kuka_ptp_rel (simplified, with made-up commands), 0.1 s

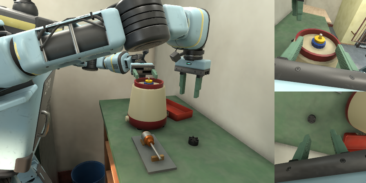R joints 123 18 -109 66 -68 86 13, 578 -131 191, 1 0 -100, -52 85 -1, 46. L joints 75 46 -62 94 -35 55 -74, 483 83 205, -8 -99 -15, -100 8 0, 76. Torso joints 490. Base. Camera 221 -726 399, 25 92 -30, 97 -25 3

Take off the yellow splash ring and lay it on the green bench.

R: PTP_REL {A1 0.94, A2 -1.09, A3 0.84, A4 1.90, A5 0.57, A6 -0.12, A7 3.77}
L: GRIP(76.0)
